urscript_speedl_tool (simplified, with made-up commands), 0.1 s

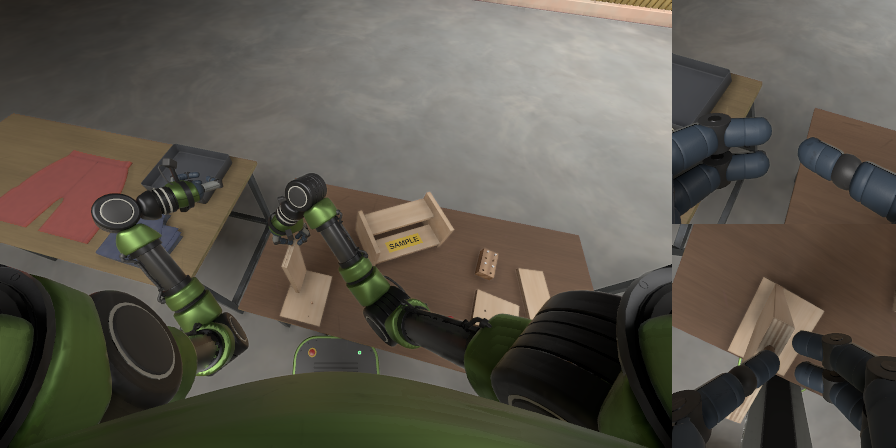R -128 670 327, 2 100 6, 94 -4 35, 9, tips 0 -12 143, 12 14 146, -12 14 146. L -368 529 453, 0 51 86, 100 0 0, 16, tips 0 17 130, 12 -16 130, -12 -16 130. Base. Head 0 60. Camera 1013, 0 87 50, 100 0 0

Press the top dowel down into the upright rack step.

right: speedl(in_tool([-0.003, 0.002, -0.001, 0.00, 0.00, 0.00]), a=5)
right: rq_move(205)
right: set_thumb([0.000, -0.010, 0.005])
right: set_index([0.000, 0.000, 0.000])
right: set_middle([0.000, 0.000, 0.000])
left: speedl(in_tool([0.000, 0.000, 0.000, 0.00, 0.00, 0.00]), a=5)
left: rq_move(223)
left: set_thumb([0.000, 0.000, 0.000])
left: set_index([0.000, 0.000, 0.000])
left: set_middle([0.000, 0.000, 0.000])
set_base([0.000, 0.000, 0.00])
set_head([0.00, 0.00])
